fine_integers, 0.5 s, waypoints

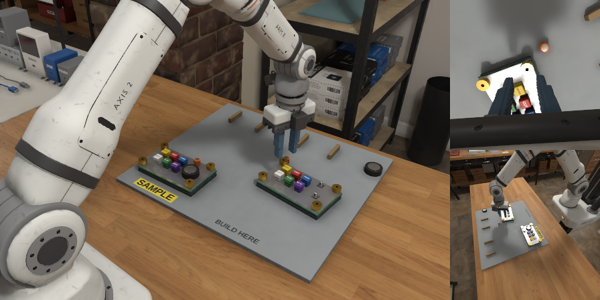R 646 -33 934, 0 0 -100, 93 -36 0, 30. Base. Camera -94 -450 1508, 64 52 -57, 63 -78 0
64585,-3280,93403,-25837,-17794,-6,3039,0,0,0

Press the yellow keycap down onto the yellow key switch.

65033,-2821,93368,-14297,-27977,62,3039,9,-1,-1
